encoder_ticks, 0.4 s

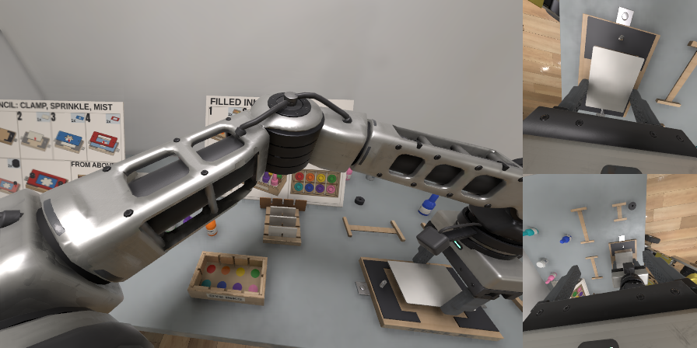R joints 136 33 -127 74 -52 94 -87, 493 -240 266, 0 0 -100, -89 -46 0, 110. L joints 99 -15 -101 66 104 -81 11, 404 -150 53, 0 0 -100, 92 39 0, 73. Torso joints 328. Base. Head 29 35. Camera 117 42 398, 72 39 -58, 48 -88 0
3599,2422,609,2891,1453,3120,1054,110,3172,1877,894,2795,3226,1124,2178,73,328,0,0,2048,2374,2451

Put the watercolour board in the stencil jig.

3599,2422,609,2891,1453,3120,1054,110,3159,1876,886,2794,3217,1133,2179,63,328,0,0,2048,2374,2451
